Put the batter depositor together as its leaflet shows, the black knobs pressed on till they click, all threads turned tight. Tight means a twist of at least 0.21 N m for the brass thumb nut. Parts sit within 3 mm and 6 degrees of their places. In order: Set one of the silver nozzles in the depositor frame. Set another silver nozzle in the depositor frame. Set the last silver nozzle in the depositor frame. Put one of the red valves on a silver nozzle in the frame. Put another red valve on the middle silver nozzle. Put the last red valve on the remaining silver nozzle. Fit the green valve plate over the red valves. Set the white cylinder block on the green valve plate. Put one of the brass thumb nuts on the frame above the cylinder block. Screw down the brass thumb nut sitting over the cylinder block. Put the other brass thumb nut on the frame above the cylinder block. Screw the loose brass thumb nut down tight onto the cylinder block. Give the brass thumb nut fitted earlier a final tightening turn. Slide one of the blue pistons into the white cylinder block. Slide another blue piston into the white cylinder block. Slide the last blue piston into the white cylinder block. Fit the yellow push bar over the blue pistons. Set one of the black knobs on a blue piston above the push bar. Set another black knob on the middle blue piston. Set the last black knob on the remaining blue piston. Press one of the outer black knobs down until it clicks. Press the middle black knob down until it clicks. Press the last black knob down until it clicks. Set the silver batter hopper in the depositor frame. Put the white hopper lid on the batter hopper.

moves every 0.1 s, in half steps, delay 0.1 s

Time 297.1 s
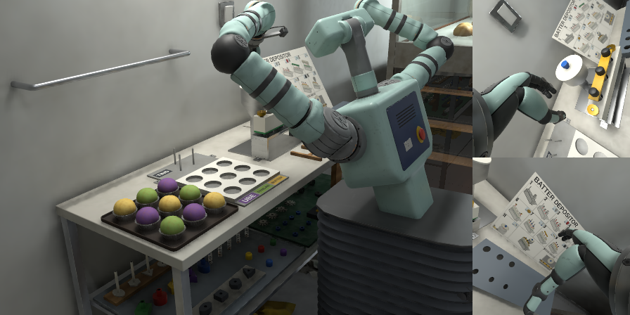C521 R595578702500600500426500567081t513468589i518610589m503611591e675567666 L510572623501600501536501407038t512486604i520435605m506436605e496543530

hold
hold
hold
hold
hold
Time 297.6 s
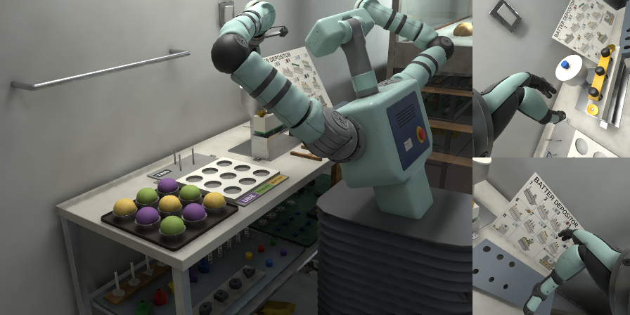C521 R595578702500600500426500567081t513468589i518610589m503611591e675567666 L510572623501600501536501407038t512486604i520435605m506436605e496543530

hold
hold
hold
hold
hold
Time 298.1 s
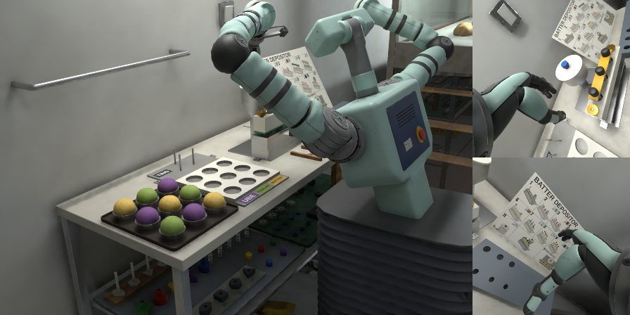C521 R595578702500600500426500567081t513468589i518610589m503611591e675567666 L510572623501600501536501407038t512486604i520435605m506436605e496543530

done
